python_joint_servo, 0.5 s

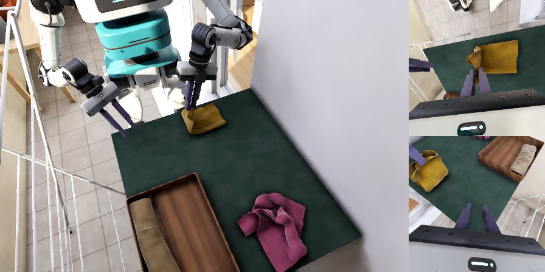R joints -4 24 -14 137 28 -84 4, 414 -143 70, 54 35 -77, 50 -87 -5, 33. L joints 39 29 -40 118 57 -102 -122, 426 90 104, 15 -30 -94, 5 95 -30, 11. Torso joints 378. Base. Camera 1019 -74 784, -54 19 -82, 38 93 -3
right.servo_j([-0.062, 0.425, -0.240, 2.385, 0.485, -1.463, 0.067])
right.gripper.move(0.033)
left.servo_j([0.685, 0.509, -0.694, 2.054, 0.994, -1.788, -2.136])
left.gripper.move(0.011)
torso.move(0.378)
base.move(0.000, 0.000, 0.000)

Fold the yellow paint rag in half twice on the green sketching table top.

right.servo_j([-0.062, 0.425, -0.241, 2.386, 0.484, -1.464, 0.068])
left.servo_j([0.564, 0.682, -0.579, 2.082, 1.090, -1.657, -2.270])
left.gripper.move(0.007)
